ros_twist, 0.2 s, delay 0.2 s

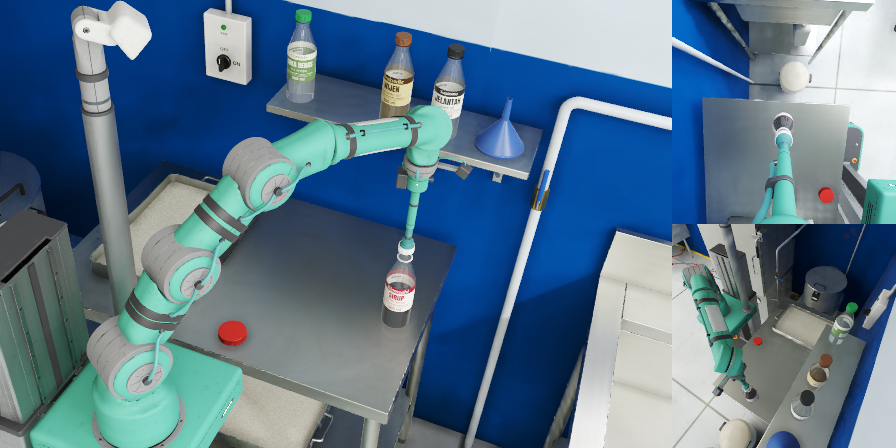R 408 549 236, 0 0 -100, 22 -98 0, 0. Camera 664 -753 1365, -24 73 -64, 93 36 6

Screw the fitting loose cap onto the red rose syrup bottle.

twist: {linear: {x: 0.003, y: 0.002, z: -0.061}, angular: {x: 0.00, y: 0.00, z: 0.00}}
gripper: {position: 0.000}
